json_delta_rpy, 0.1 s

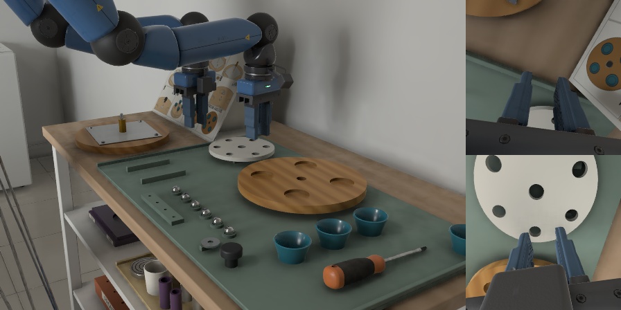R 613 -195 77, 0 1 -100, 97 24 0, 30. L 547 -19 70, -1 1 -100, 98 21 -1, 29. Base. Camera -38 -1135 429, 50 80 -34, 85 -53 0

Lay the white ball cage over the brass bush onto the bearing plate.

{"right": {"position": {"x": 5.4, "y": -8.4, "z": -8.5}, "rotation": {"roll": 0.0, "pitch": 0.0, "yaw": 2.1}}, "left": {"position": {"x": 3.1, "y": -9.0, "z": -5.1}, "rotation": {"roll": 0.0, "pitch": -0.2, "yaw": 2.0}}}
